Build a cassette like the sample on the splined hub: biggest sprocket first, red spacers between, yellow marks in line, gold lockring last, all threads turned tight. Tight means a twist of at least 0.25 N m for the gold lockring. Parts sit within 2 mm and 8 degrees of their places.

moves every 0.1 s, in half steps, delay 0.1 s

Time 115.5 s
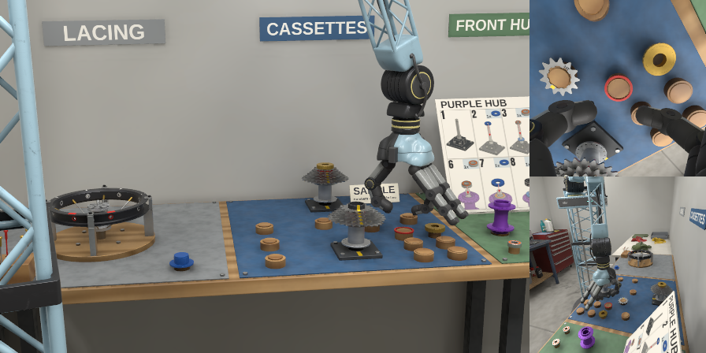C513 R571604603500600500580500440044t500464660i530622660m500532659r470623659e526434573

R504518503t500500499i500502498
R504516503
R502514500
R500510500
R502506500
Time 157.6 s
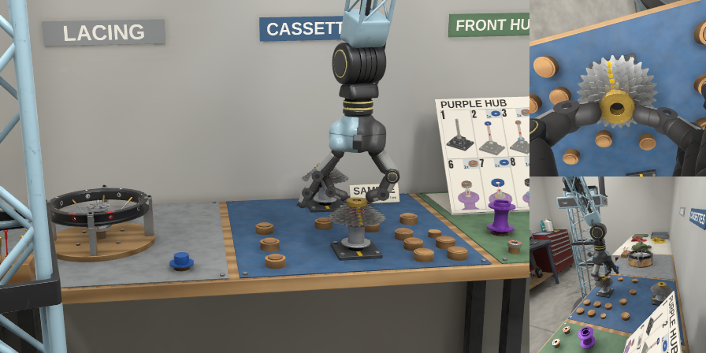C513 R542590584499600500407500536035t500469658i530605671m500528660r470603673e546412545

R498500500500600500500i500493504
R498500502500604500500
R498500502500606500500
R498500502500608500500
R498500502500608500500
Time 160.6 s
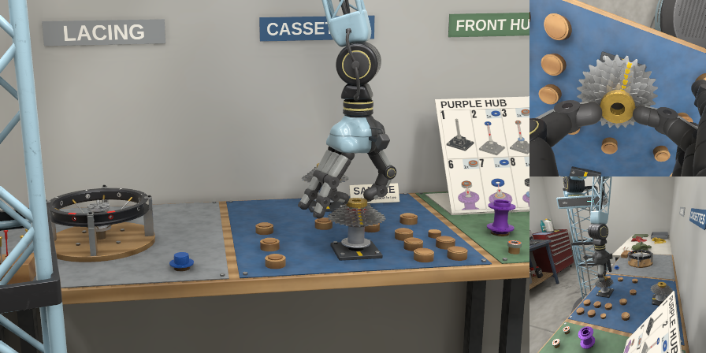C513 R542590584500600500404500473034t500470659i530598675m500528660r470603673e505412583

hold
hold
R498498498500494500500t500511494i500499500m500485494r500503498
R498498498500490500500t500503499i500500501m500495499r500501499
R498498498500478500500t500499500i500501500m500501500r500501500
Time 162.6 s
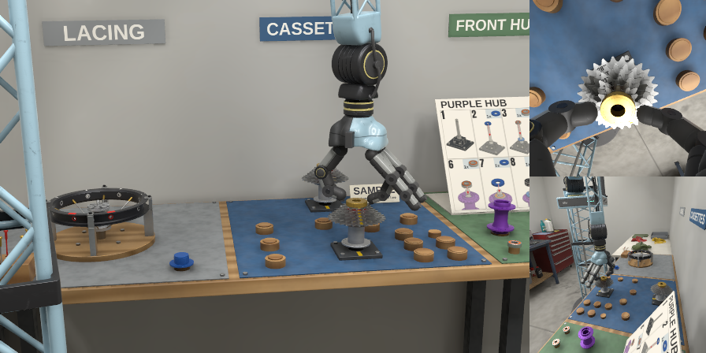C513 R543590583499600500598501478044t500465658i530624658m500532660r470625657e526408567

R500500502500392500500
R500500502500392500500
R500500500502392500500
R500500498502390500500
R498500500500392500500e525502476
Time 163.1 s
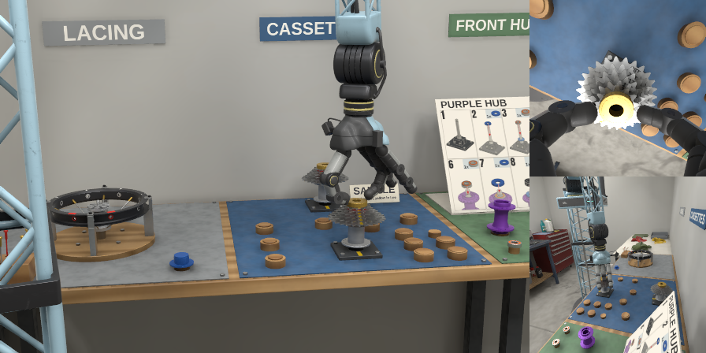C513 R542590584500600500571500570044t500465658i530625657m500532660r470625657e529408563

R498500502500392500500
R500500500500388500500
R500500498500388500500
R498500500500390500500
R498500500500390500500
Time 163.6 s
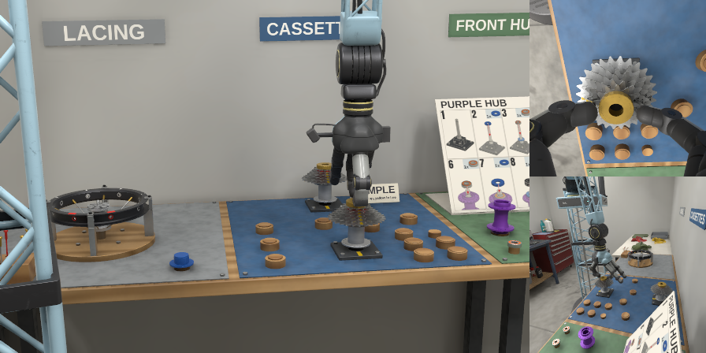C513 R542590584500600500479500598044t500465658i530625657m500532660r470625657e536409557

R500500500500392500500
R500500498502392502500
R500500498502396502500
R500500498502400500500
R500500500500402500500
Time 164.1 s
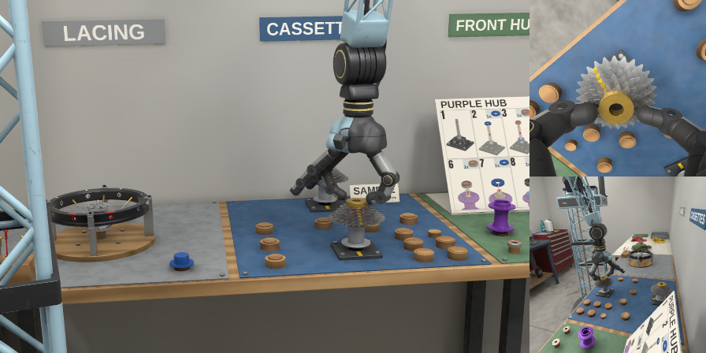C513 R542591583499600500408500538044t500465658i530625657m500532660r470625657e545413546

R498500500500406500500
R500500498502410500500
R500500498502412500500
R500500498500412500500
R500500500500414500500
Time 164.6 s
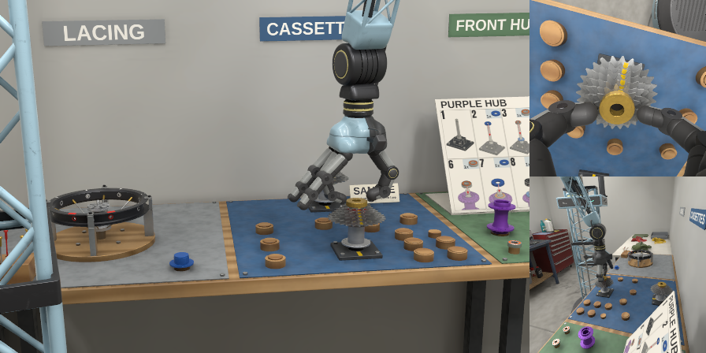C513 R542591583500600500409499457044t500465658i530625657m500532660r470625657e551416538

R500500498502414500500e520516469
R500500500502418500500e523520464
R500500498500426500500
R500500500500442500500
R500500502500468500500
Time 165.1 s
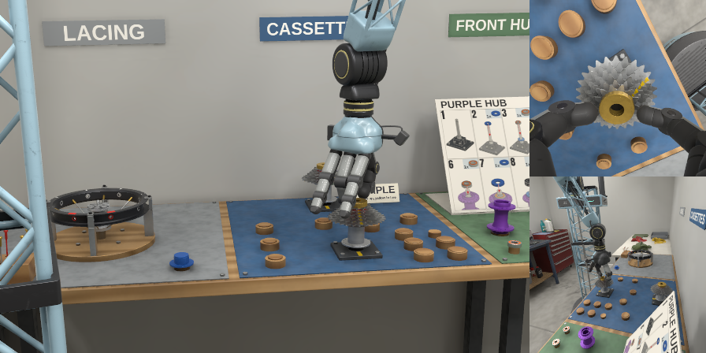C513 R542591583499600500457499410044t500465658i530625657m500532660r470625657e555419531

R500500500
hold
hold
R500500498500504500500m500497500
R500500498500508500500t500504500m500494500
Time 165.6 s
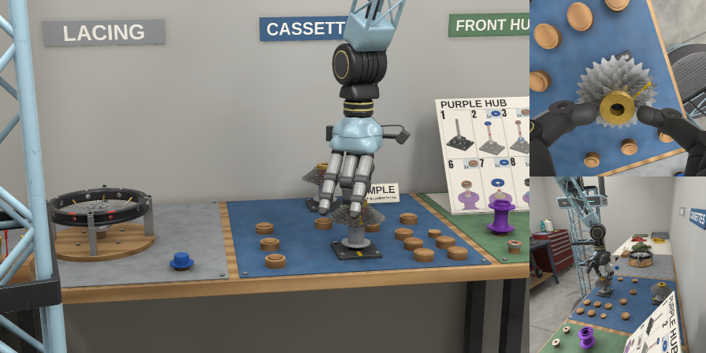C513 R542591583500600500460499408044t500465658i530625657m500532660r470625657e555420531

R500500498500512500500t500507500m500491500
R498500498500516500500t500510500m500495500e500500500
R498500500500532500500t500504500m500499500
R498500500500550500500t500502498i500498502m500495497r500498502
R498502498500568500500i500495504m500494497r500496503e494496511
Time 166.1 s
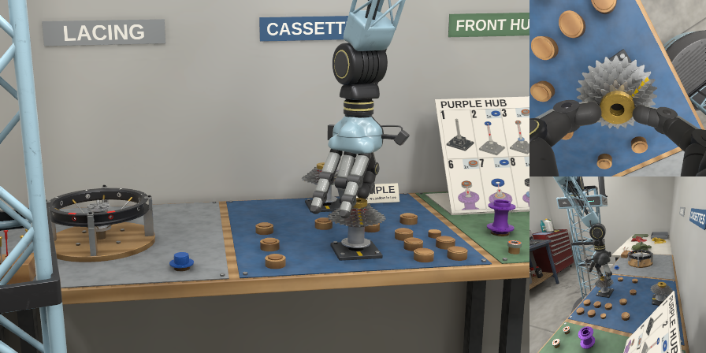C513 R542590583500600500440500420035t500469659i530624657m500527661r470624657e555419532

R498502500500580500500i500494505
R500500500500586500500i500494505r500497503
R500500500498586500500t500503499m500496499r500496503e488490518
R500500500498588500500i500497502
R502500500500588500500t500505498i500497502m500494498r500496503
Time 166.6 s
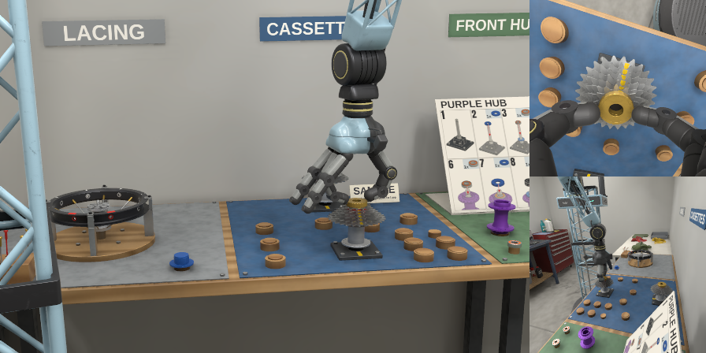C513 R542591583500600500401500484035t500468658i530617663m500526660r470618663e552417537

R502500500500588500500i500497502m500493498r500496503e483488523
R500500500500590500500t500506498i500497502m500492498r500496503
R500500500498590500500i500497503m500491497r500496503
R500500500498590500500t500507498i500497503r500496502e478488530
R500500500500594500500t500507497i500496503m500490496r500497502
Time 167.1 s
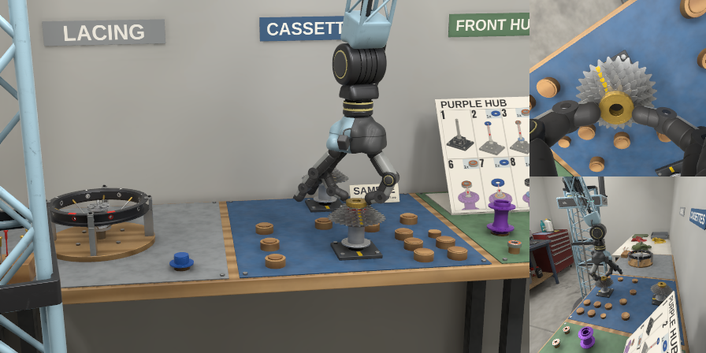C513 R542591584500600499420500560035t500468658i530614666m500527660r470612667e547413544

R502500500500598500500t500508497i500499500m500489496r500497502
R500500500498602500500m500488495r500497502
R500500500498604500500t500509496i500498501m500487495
R500500498498606500500i500495503m500486495r500497502
R500500498500608500500i500494504m500485494r500497502
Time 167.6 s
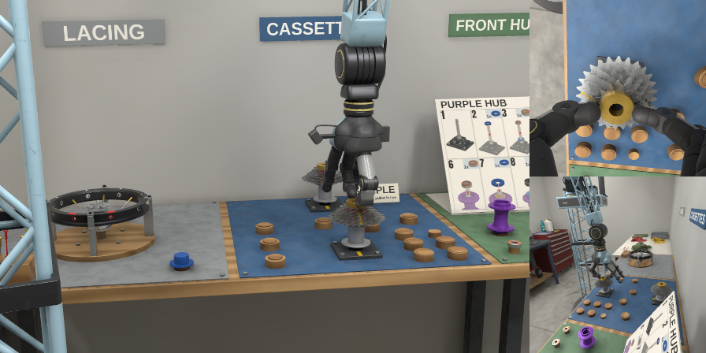C513 R542591584499600500501500600035t500468658i530610668m500527660r470608669e539410554

R500500498498608500500t500510496i500495503r500496502
R500500498498608500500t500511495i500496502m500484493r500496502
R500500498498608500500
R500500498498606500500t500512494i500497502m500482492r500497502
R500500498498606500500
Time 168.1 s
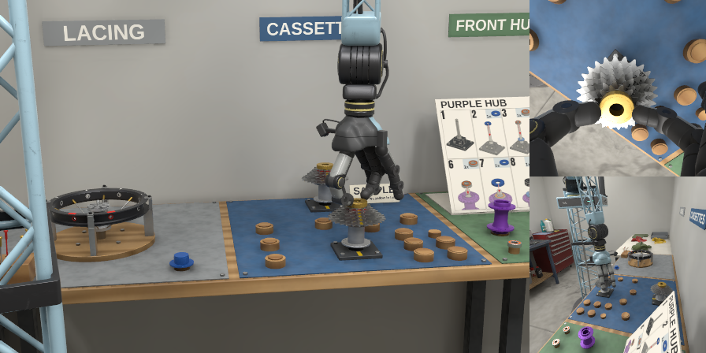C513 R543591584499600500584501555035t500469659i530604672m500527660r470603672e532409561

R500500498498608500500i500497502m500481492r500497502
R500500498500608500500t500513493i500496502m500480491r500497502
R500500498500606500500
R498500498498606500500t500514493i500496502m500479490r500496502
R498500498498606500500
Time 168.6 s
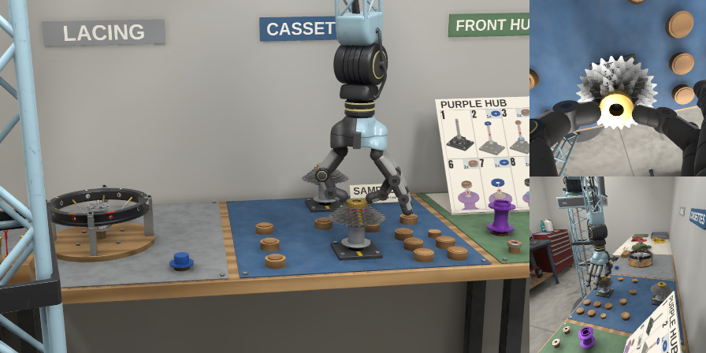C513 R543591583499600500592501461035t500468659i530599674m500527660r470599674e527409566

R498500500498608500500t500515493i500496502m500478490r500497501e488502512
R498500500500608500500r500497501
R498500500500612500500
R498500500500610500500
R498500500498608500500
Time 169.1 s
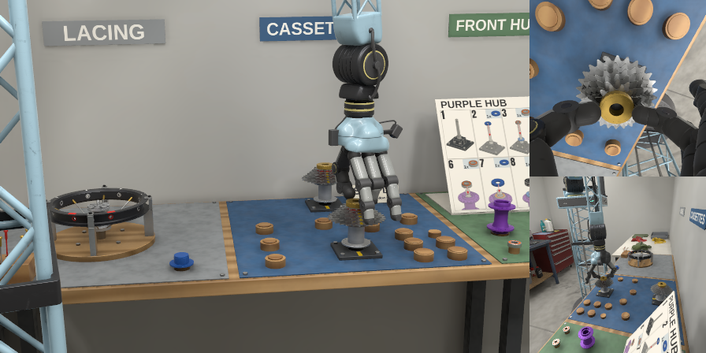C513 R542591583500600500519500402035t500469659i530596676m500527660r470595676e524409569

R498500500498608500500
R498500500500608500500
R498500500500606500500
R500500500500598500500
R500500500498588500500
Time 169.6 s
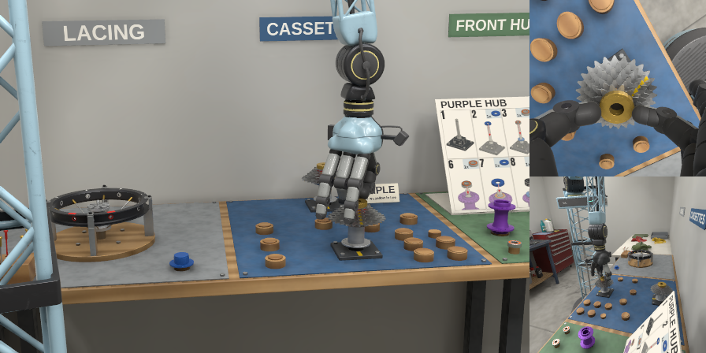C513 R542590583499600500432500426034t500469659i530596676m500527661r470595676e517409574

R500500502498576500500
R500500502500564500500
R500500500500550498500
R500500498500538498500
R500500500500522500500
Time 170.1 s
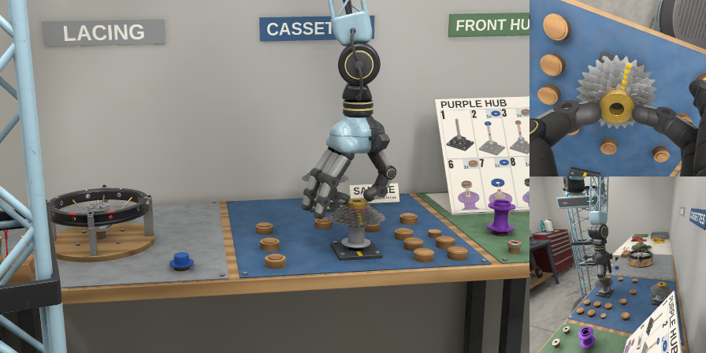C513 R542590583500600500405500468034t500469659i530596676m500527661r470595676e512410578

hold
hold
Rt500511494i500499500m500483492
Rt500504498m500494498
R500498500t500499500i500501500m500500501
Ri500501500m500501500
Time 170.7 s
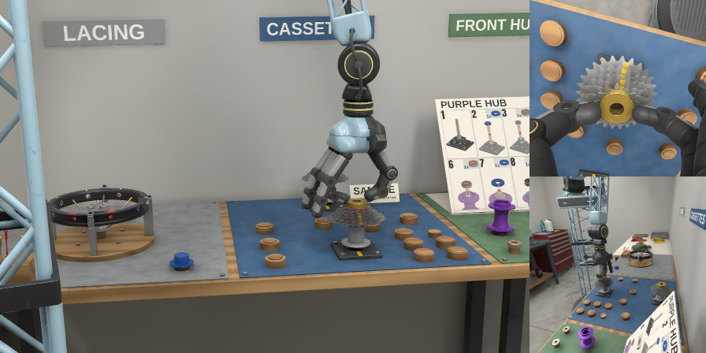C513 R542590583499600500404499473034t500469659i530595676m500527661r470595676e511410579

R500490500t500499500
R498478498500500498500t500498500m500502500
R495460493503492496500t500496500i500509495m500505500r500510495
R488450486505484495500t500494500i500517490m500507499r500519489
R487456483507480493500t500491506i500520487m500510504r500520488
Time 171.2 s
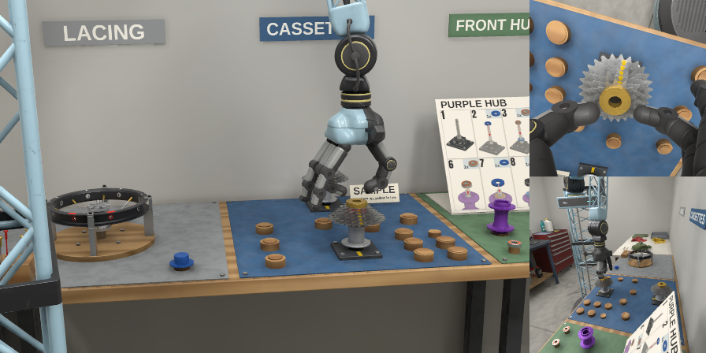C513 R541585583501600501405502470040t500466659i530600674m500530661r470600674e511405577

R485474481505478493500t500490511i500516489m500510509r500518488
R487482481505478493500t500489515i500512491m500511514r500512492
R485484485505478493500t500489512i500508494m500505510r500508493
R486482485507478493500t500489507i500506495m500510508e563488424
R485480481508476491500t500492503i500504497m500509504r500503497
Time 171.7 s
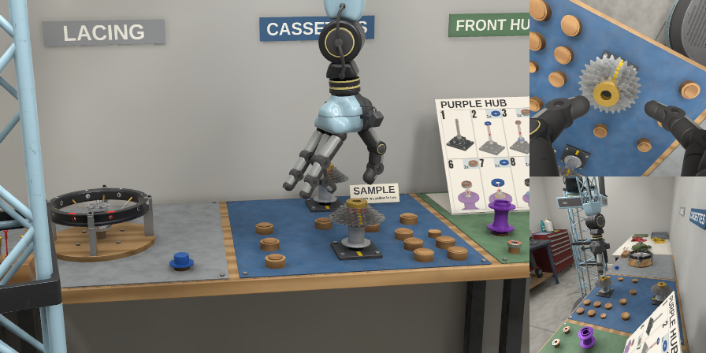C513 R537577578508599508414511450073t500449675i530622659m500545675r470620661e532395553

R476474475508468487500
R469468468510458481500r500505496
R471466468510456481500r500505496
R475470473510462481500
R479478480507472487500r500501499
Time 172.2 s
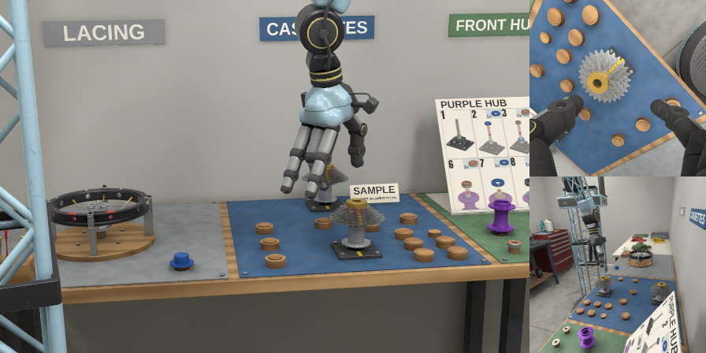C513 R531570571519596520438527426085t500444676i530625657m500553678r470624658e543393536

R484486487504482491500r500501499
R494492491501492494500
Rr500502498
hold
hold
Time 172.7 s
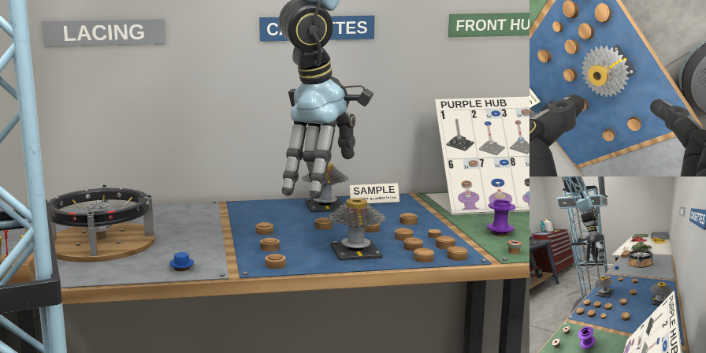C513 R529568569521595523446531422085t500445676i530625657m500553678r470623659e545392534

hold
R500500500
Rr500503497
hold
hold
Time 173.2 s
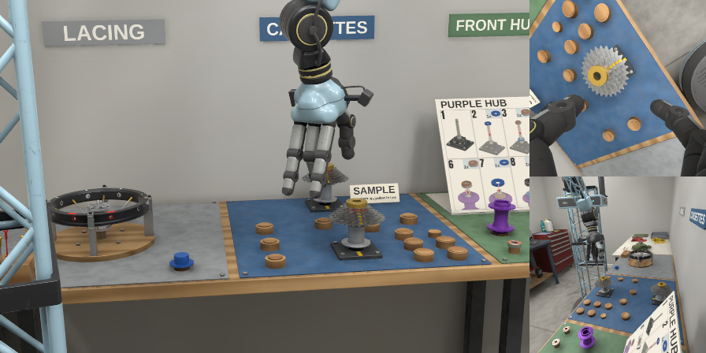C513 R529568569521595523446531422085t500445676i530625657m500553678r470623659e544392534

hold
hold
hold
hold
hold
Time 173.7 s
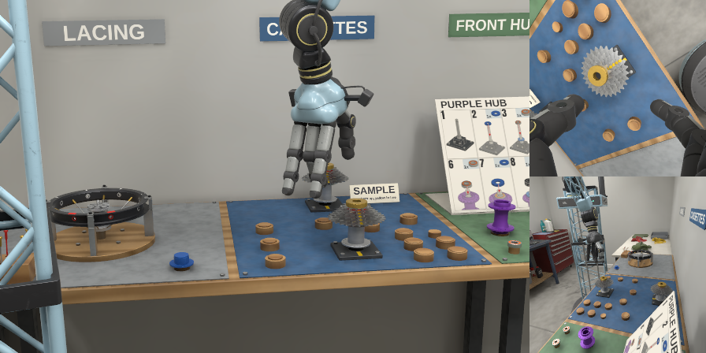C513 R529568569521595523446531422085t500445676i530625657m500553678r470622659e544392534

done
